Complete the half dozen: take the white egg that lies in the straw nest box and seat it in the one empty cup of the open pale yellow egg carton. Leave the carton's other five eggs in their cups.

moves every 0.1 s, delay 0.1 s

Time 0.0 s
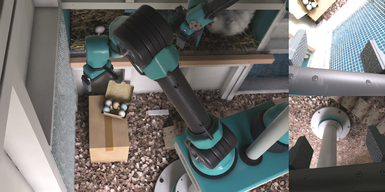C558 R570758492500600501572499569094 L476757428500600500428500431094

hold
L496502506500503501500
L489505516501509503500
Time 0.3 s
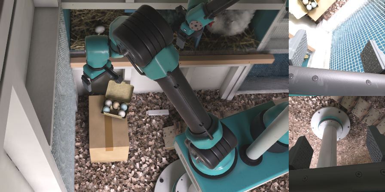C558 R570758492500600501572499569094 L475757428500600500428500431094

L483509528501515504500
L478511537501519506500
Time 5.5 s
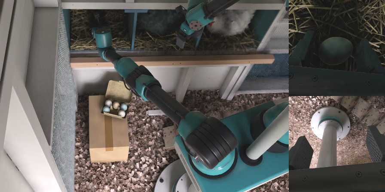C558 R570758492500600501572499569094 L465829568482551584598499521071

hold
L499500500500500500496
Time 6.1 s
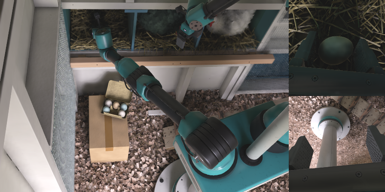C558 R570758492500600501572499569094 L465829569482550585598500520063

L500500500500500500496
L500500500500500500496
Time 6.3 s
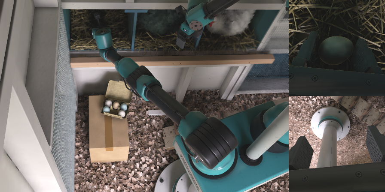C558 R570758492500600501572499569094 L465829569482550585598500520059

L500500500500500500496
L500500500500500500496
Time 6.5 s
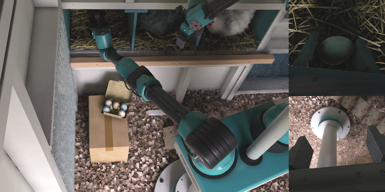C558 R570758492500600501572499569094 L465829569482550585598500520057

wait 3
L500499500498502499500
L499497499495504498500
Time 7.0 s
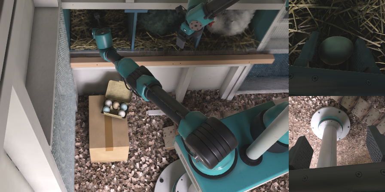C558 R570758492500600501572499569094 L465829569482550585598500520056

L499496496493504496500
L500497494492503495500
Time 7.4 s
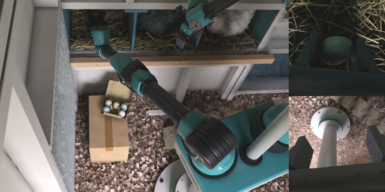C558 R570758492500600501572499569094 L465828567489558581599497516056

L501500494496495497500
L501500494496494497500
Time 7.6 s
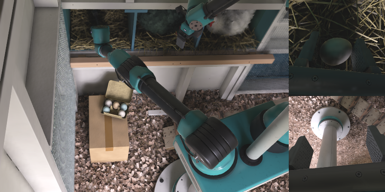C558 R570758492500600501572499569094 L465828567489561578598495518057

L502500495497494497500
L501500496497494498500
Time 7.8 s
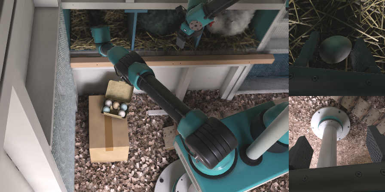C558 R570758492500600501572499569094 L465828565487564576597493522057

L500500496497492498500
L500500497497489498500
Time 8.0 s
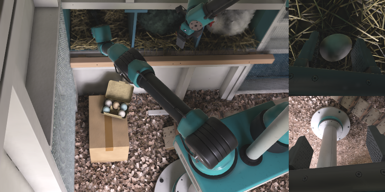C558 R570758492500600501572499569094 L465828565485566574596492527057

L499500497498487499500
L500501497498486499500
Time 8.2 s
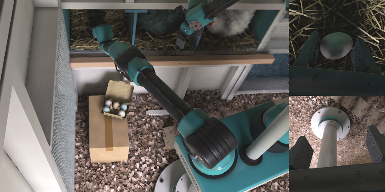C558 R570758492500600501572499569094 L465828564481568571594491534057

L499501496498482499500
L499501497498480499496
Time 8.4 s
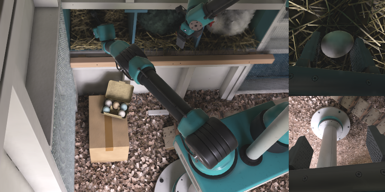C558 R570758492500600501572499569094 L465828563474569568590491544053

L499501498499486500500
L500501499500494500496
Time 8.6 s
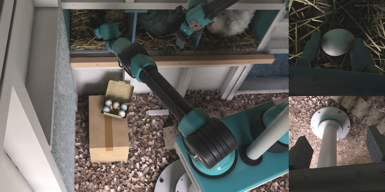C558 R570758492500600501572499569094 L465828563465570562582491557051

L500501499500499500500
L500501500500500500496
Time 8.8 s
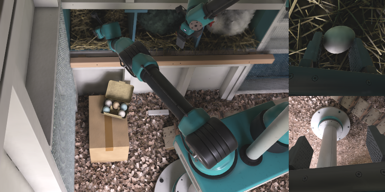C558 R570758492500600501572499569094 L465828562462570560579491561048

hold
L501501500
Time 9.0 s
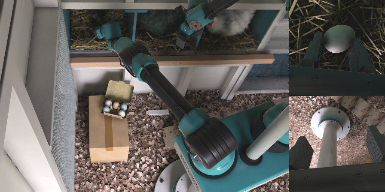C558 R570758492500600501572499569094 L465828562462570560579491561046

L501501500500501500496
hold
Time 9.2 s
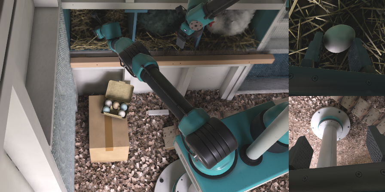C558 R570758492500600501572499569094 L465828562461570560579491561046

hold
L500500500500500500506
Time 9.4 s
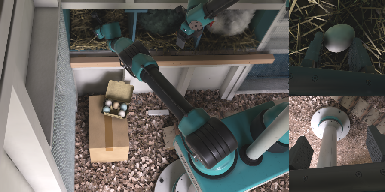C558 R570758492500600501572499569094 L465828562462570561579491560045

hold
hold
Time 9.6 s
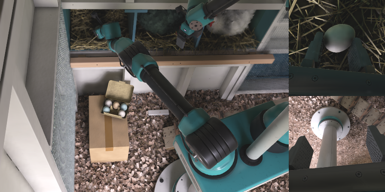C558 R570758492500600501572499569094 L465828562462570561579491561045

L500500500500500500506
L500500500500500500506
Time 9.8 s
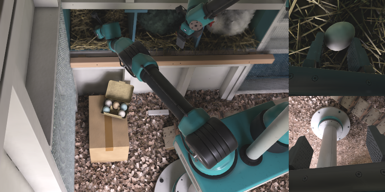C558 R570758492500600501572499569094 L465828562462570561579491560041

L500500500500500500523
hold
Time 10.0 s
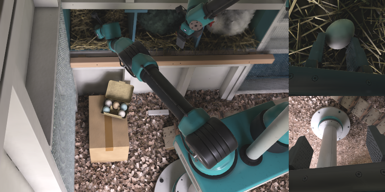C558 R570758492500600501572499569094 L465828562462570561579491560038

hold
hold
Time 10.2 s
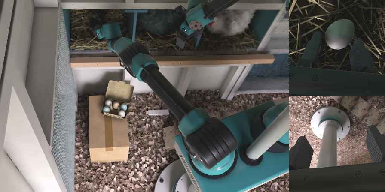C558 R570758492500600501572499569094 L465828562462570561579491560056

hold
hold
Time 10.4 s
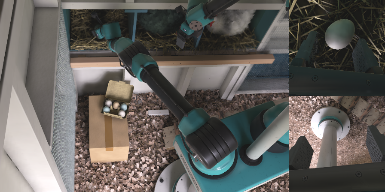C558 R570758492500600501572499569094 L465828562462570561579491560062

hold
L499499501500504500500
L498499502500508500500
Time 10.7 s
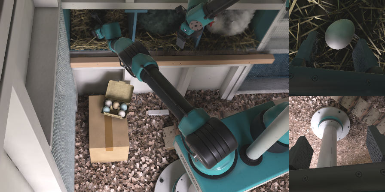C558 R570758492500600501572499569094 L465828562462570561580491560062

L497499502500511501500
L498499503500513501500
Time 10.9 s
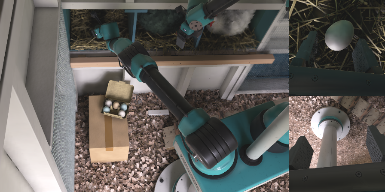C558 R570758492500600501572499569094 L464828563466570563584491554062

L498499503502514501500
L499500503503515502500
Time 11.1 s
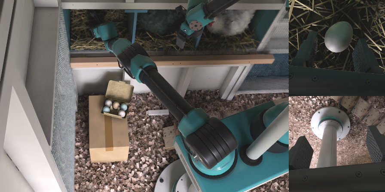C558 R570758492500600501572499569094 L464827564472569567589491546062

L498501502503513503500
L500500503503510503500
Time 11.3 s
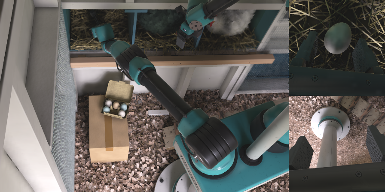C558 R570758492500600501572499569094 L463827564478567571593492536062

L499500502504509503497
L499499502505509504497
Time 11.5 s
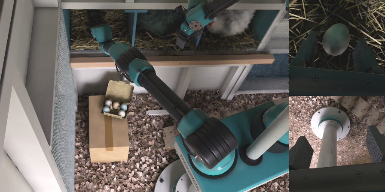C558 R570758492500600501572499569094 L464827565482565574596494529062

L500500503507509506500
L501500503508508507500
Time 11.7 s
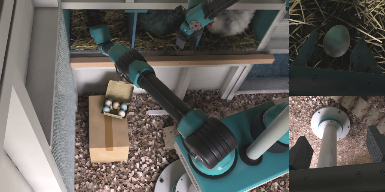C558 R570758492500600501572499569094 L463827565486562577598496521059

L501500502508507507500
L501500502508506506500
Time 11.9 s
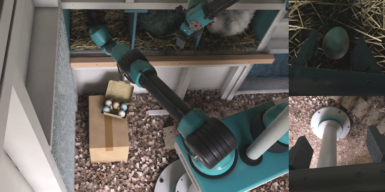C558 R570758492500600501572499569094 L464827566488557581599499516059

L501501502507504504500
L500500502506502503500
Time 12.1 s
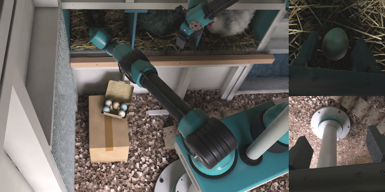C558 R570758492500600501572499569094 L463827566489551585599502511059

L500501501505501502500
L499500500504500501500
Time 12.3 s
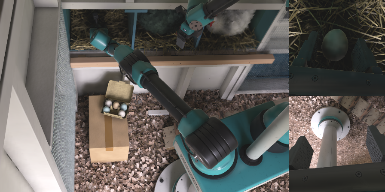C558 R570758492500600501572499569094 L464828567489548587599503510059

hold
L500500500
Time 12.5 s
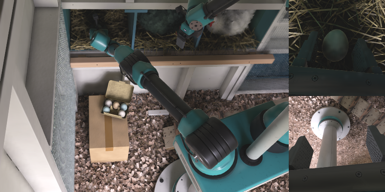C558 R570758492500600501572499569094 L463827567489545589599504510059

hold
hold
L500500501
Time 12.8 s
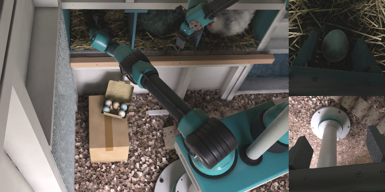C558 R570758492500600501572499569094 L463827567489545588599504510059

L500500502500500500496
L500500502
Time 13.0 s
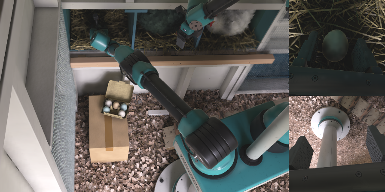C558 R570758492500600501572499569094 L463827567489545588599504510059

L500501501500500499496
hold
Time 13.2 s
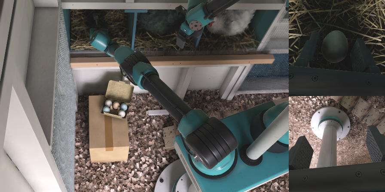C558 R570758492500600501572499569094 L464827567489545588599503510052

L500500500500500500496
hold
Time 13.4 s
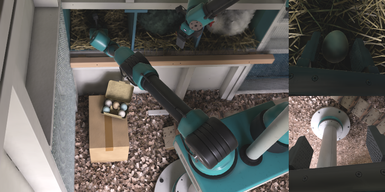C558 R570758492500600501572499569094 L463828567489546588599503511049

L500500500500500500496
hold
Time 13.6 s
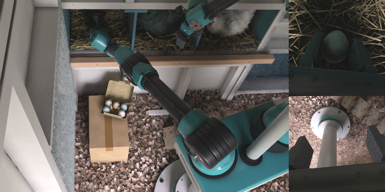C558 R570758492500600501572499569094 L464827567489546588599503510045

L500500500500500500496
hold
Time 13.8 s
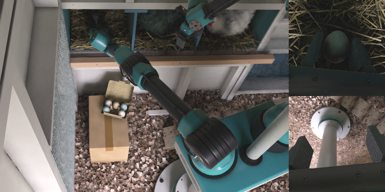C558 R570758492500600501572499569094 L463827567489545588599503510044

hold
hold
L499497499
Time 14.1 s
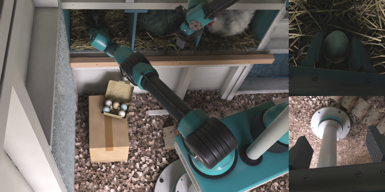C558 R570758492500600501572499569094 L464827567489546588599503510044

L499492498
L500487495
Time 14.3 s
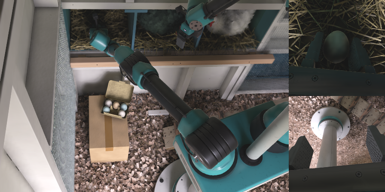C558 R570758492500600501572499569094 L463827567489545588599503510044

L501483490500500499500
L501479481499498494500
